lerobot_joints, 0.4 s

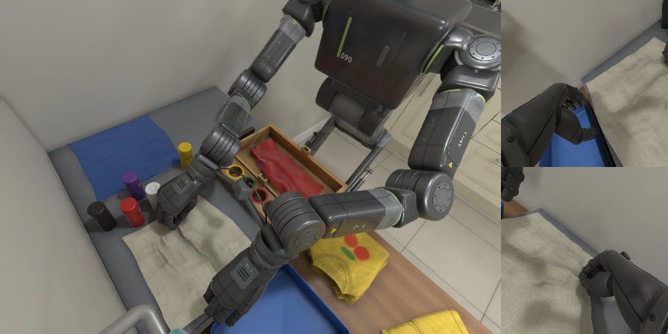R joints 52 2 -40 66 -1 -67 43, 676 -51 20, 20 -1 -98, 98 -7 20, 0, tips 16 52 120, 20 60 126, 4 56 124, -13 52 122, -27 54 110. L joints 64 16 -43 61 32 -69 24, 692 157 60, 1 -2 -100, -100 7 -2, 50, tips 15 -14 124, 21 -79 125, 4 -80 125, -13 -80 122, -27 -82 109. Torso joints 262. Base. Camera 782 243 608, -48 -40 -78, -71 70 8
{"right_j1.pos": 52.3, "right_j2.pos": 2.2, "right_j3.pos": -39.7, "right_j4.pos": 66.2, "right_j5.pos": -0.6, "right_j6.pos": -66.9, "right_j7.pos": 42.7, "right_grip.pos": 0, "right_thumb_x.pos": 16.2, "right_thumb_y.pos": 52.3, "right_thumb_z.pos": 119.6, "right_index_x.pos": 20.4, "right_index_y.pos": 59.7, "right_index_z.pos": 125.7, "right_middle_x.pos": 3.5, "right_middle_y.pos": 55.5, "right_middle_z.pos": 124.4, "right_ring_x.pos": -12.7, "right_ring_y.pos": 52.2, "right_ring_z.pos": 121.8, "right_little_x.pos": -27.3, "right_little_y.pos": 54.3, "right_little_z.pos": 109.6, "left_j1.pos": 63.9, "left_j2.pos": 16.5, "left_j3.pos": -42.9, "left_j4.pos": 61.4, "left_j5.pos": 31.5, "left_j6.pos": -68.8, "left_j7.pos": 24.3, "left_grip.pos": 53, "left_thumb_x.pos": 15.2, "left_thumb_y.pos": -14.2, "left_thumb_z.pos": 124.1, "left_index_x.pos": 21.2, "left_index_y.pos": -79.3, "left_index_z.pos": 125.4, "left_middle_x.pos": 3.9, "left_middle_y.pos": -79.8, "left_middle_z.pos": 125.4, "left_ring_x.pos": -12.8, "left_ring_y.pos": -80.1, "left_ring_z.pos": 121.5, "left_little_x.pos": -27.0, "left_little_y.pos": -82.2, "left_little_z.pos": 109.5, "t1.pos": 262.1, "forward.pos": 0.0, "left.pos": 0.0, "turn_left.pos": 0.0}

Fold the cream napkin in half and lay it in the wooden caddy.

{"right_j1.pos": 48.0, "right_j2.pos": 3.8, "right_j3.pos": -41.7, "right_j4.pos": 71.4, "right_j5.pos": -9.7, "right_j6.pos": -61.7, "right_j7.pos": 48.5, "right_grip.pos": 0, "right_thumb_x.pos": 18.8, "right_thumb_y.pos": 69.9, "right_thumb_z.pos": 109.6, "right_index_x.pos": 19.9, "right_index_y.pos": 39.5, "right_index_z.pos": 117.7, "right_middle_x.pos": 4.1, "right_middle_y.pos": 48.0, "right_middle_z.pos": 120.6, "right_ring_x.pos": -12.7, "right_ring_y.pos": 52.1, "right_ring_z.pos": 121.8, "right_little_x.pos": -27.3, "right_little_y.pos": 53.3, "right_little_z.pos": 109.6, "left_j1.pos": 63.7, "left_j2.pos": 13.7, "left_j3.pos": -44.2, "left_j4.pos": 59.3, "left_j5.pos": 29.1, "left_j6.pos": -67.6, "left_j7.pos": 25.8, "left_grip.pos": 53, "left_thumb_x.pos": 15.2, "left_thumb_y.pos": -13.5, "left_thumb_z.pos": 124.1, "left_index_x.pos": 21.2, "left_index_y.pos": -80.3, "left_index_z.pos": 125.5, "left_middle_x.pos": 4.0, "left_middle_y.pos": -79.5, "left_middle_z.pos": 125.4, "left_ring_x.pos": -12.8, "left_ring_y.pos": -81.1, "left_ring_z.pos": 121.5, "left_little_x.pos": -27.0, "left_little_y.pos": -82.3, "left_little_z.pos": 109.4, "t1.pos": 262.1, "forward.pos": -0.1, "left.pos": 0.2, "turn_left.pos": 0.0}
